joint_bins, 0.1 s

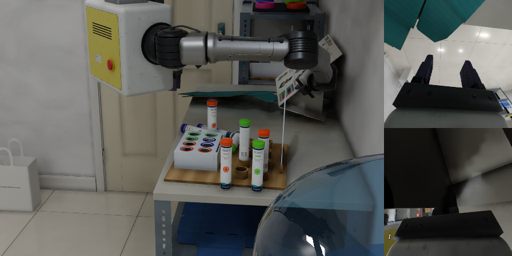R joints 93 40 -122 78 7 40 125, 630 -163 995, 18 90 -39, 54 -43 -73, 3. L joints 83 68 -104 137 79 -75 27, 322 265 941, -8 -9 -99, -67 -73 12, 60. Torso joints 357. Base. Camera -741 -1607 1528, 49 80 -34, 85 -52 0

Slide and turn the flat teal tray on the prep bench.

128 128 128 129 129 129 130 5 128 128 128 128 128 128 128 162 128 128 128 128
